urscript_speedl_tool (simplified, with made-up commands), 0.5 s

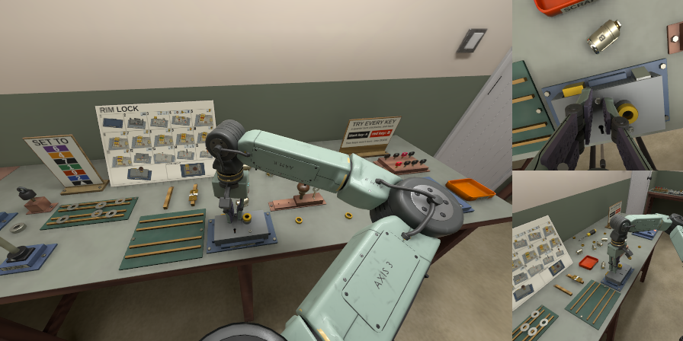R -62 435 349, 0 100 0, 100 0 -9, 14. Base. Camera 490, 0 61 79, 100 0 0

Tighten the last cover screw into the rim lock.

speedl(in_tool([-0.003, 0.005, 0.000, 0.01, 0.00, -0.50]), a=5)
rq_move(241)
set_base([0.000, 0.000, 0.000])
